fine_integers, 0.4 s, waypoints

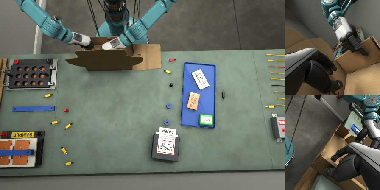R 398 -123 54, 0 -6 -100, 7 100 -6, 0, tips 21 42 123, 22 68 125, 6 45 63. L 467 -18 83, 21 -40 -89, -41 79 -46, 27, tips 15 -26 124, 21 -68 125, 5 -68 125. Base. Camera 898 159 1007, -24 1 -97, 2 100 0
39792,-12321,5419,1058,31363,-967,0,2056,4230,12309,2232,6834,12470,650,4465,6268,46665,-1757,8279,-7061,28609,-6911,2749,1540,-2556,12426,2095,-6815,12518,454,-6794,12530,0,0,0

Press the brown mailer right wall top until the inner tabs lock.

39782,-12337,5382,1151,31399,-1117,0,2456,7532,10308,2023,3989,11303,647,4464,6304,46715,-3872,7105,-7634,28058,-7525,2762,1524,-2508,12429,2086,-6736,12565,459,-6750,12517,4,56,3
